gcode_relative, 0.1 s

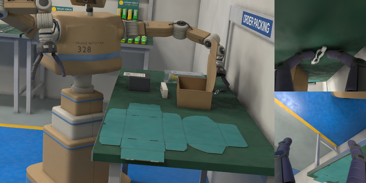R 330 -373 912, 20 0 -98, 0 100 0, 126, tips 0 -74 146, 0 74 147. L 499 565 781, 40 -30 -87, 61 79 2, 25, tips 0 21 130, 0 -20 131. Base. Camera 1968 -1189 1347, -75 61 -26, 61 79 8

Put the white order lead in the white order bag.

T2 G91 G1 X-0.3 Y-0.2 Z-0.1 A0.0 B0.0 C0.0 S18.6
